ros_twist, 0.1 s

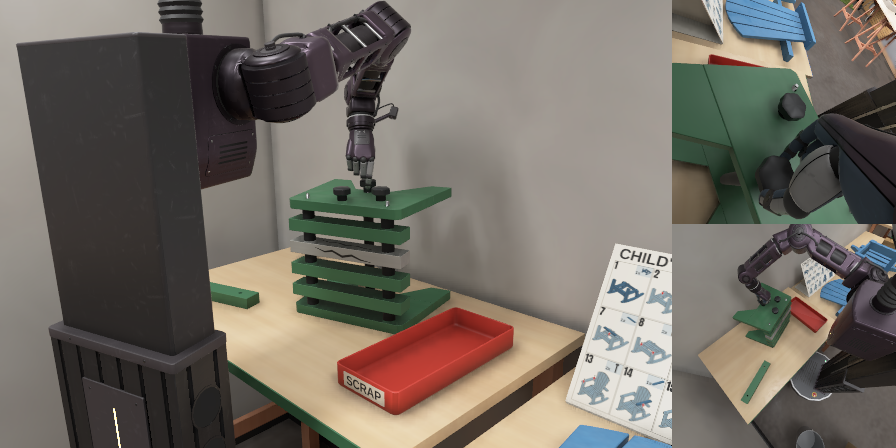R 519 -74 1044, 22 12 -97, -86 -45 -26, 20, tips 14 16 105, 13 59 105, 5 38 53, -8 35 47, -18 35 43. Base. Camera -635 -665 1290, 83 49 -26, 50 -87 -4

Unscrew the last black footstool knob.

twist: {linear: {x: 0.005, y: 0.005, z: 0.000}, angular: {x: 0.01, y: 0.02, z: -0.30}}
gripper: {position: 0.005}
thumb: {thumb_x: -0.002, thumb_y: -0.046, thumb_z: 0.007}
index: {index_x: -0.007, index_y: 0.040, index_z: 0.008}
middle: {middle_x: 0.000, middle_y: 0.000, middle_z: 0.000}
ring: {ring_x: 0.000, ring_y: 0.000, ring_z: 0.000}
little: {little_x: 0.000, little_y: 0.000, little_z: 0.000}
cmd_vel: {linear: {x: 0.000, y: 0.000}, angular: {z: 0.00}}
